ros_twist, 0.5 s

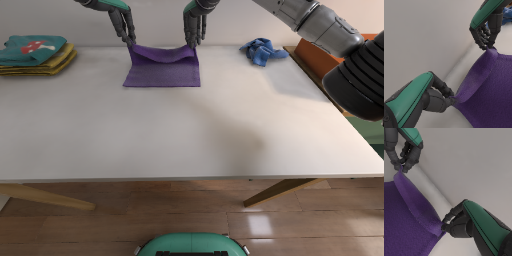R 766 1 880, 9 2 -100, 93 34 9, 0, tips 18 41 126, 22 58 127, 2 47 125, -13 47 121, -28 49 109. L 760 209 890, 10 -4 -99, -91 39 -11, 0, tips 17 -38 125, 23 -53 127, 7 -51 127, -13 -47 122, -28 -49 110. Base. Head 0 32. Camera 245 0 1087, 59 0 -80, 0 -100 0

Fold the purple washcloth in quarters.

right_twist: {linear: {x: -0.077, y: 0.005, z: -0.017}, angular: {x: -0.13, y: 0.35, z: 0.04}}
right_gripper: {position: 0.000}
right_thumb: {thumb_x: 0.000, thumb_y: 0.000, thumb_z: 0.000}
right_index: {index_x: 0.000, index_y: 0.000, index_z: 0.000}
right_middle: {middle_x: 0.000, middle_y: 0.000, middle_z: 0.000}
right_ring: {ring_x: 0.000, ring_y: 0.000, ring_z: 0.000}
right_little: {little_x: 0.000, little_y: 0.000, little_z: 0.000}
left_twist: {linear: {x: -0.083, y: -0.005, z: -0.022}, angular: {x: 0.14, y: 0.33, z: -0.07}}
left_gripper: {position: 0.000}
left_thumb: {thumb_x: 0.000, thumb_y: 0.000, thumb_z: 0.000}
left_index: {index_x: 0.000, index_y: 0.000, index_z: 0.000}
left_middle: {middle_x: 0.000, middle_y: 0.000, middle_z: 0.000}
left_ring: {ring_x: 0.000, ring_y: 0.000, ring_z: 0.000}
left_little: {little_x: 0.000, little_y: 0.000, little_z: 0.000}
cmd_vel: {linear: {x: 0.000, y: 0.000}, angular: {z: 0.000}}
head: {pan: 0.00, tilt: 0.00}
